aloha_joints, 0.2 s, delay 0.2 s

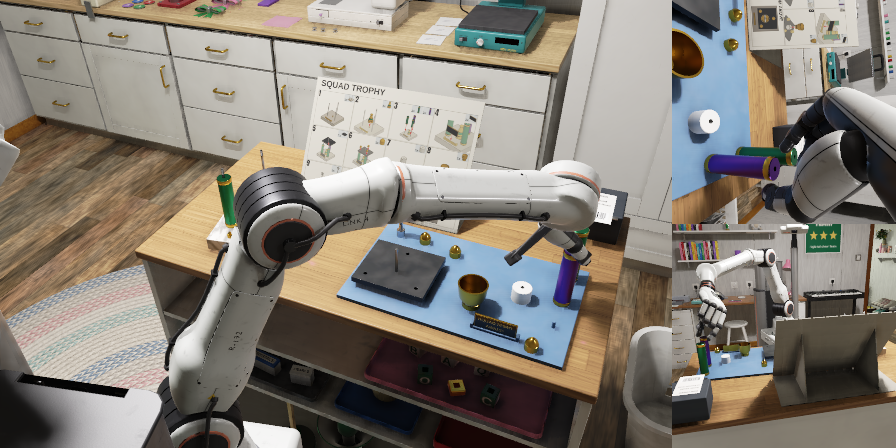R joints 62 19 85 33 59 -140, 500 -560 932, 25 -53 -81, 90 43 0, 31, tips 21 31 176, 22 103 178, 9 62 105, -14 57 93, -30 55 85. Torso joints 308. Base. Camera -438 -347 1650, 78 19 -59, 20 -98 -5
[1.084, 0.340, 1.482, 0.578, 1.028, -2.439, 0.22, 0.021, 0.031, 0.176, 0.022, 0.103, 0.178, 0.009, 0.062, 0.105, -0.014, 0.057, 0.093, -0.030, 0.055, 0.085, 0.308, 0.000, 0.000, 0.000]

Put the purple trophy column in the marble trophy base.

[1.087, 0.345, 1.530, 0.627, 0.989, -2.484, 0.18, 0.021, 0.035, 0.176, 0.022, 0.098, 0.178, 0.009, 0.062, 0.105, -0.014, 0.057, 0.093, -0.030, 0.056, 0.084, 0.308, 0.000, 0.000, 0.000]
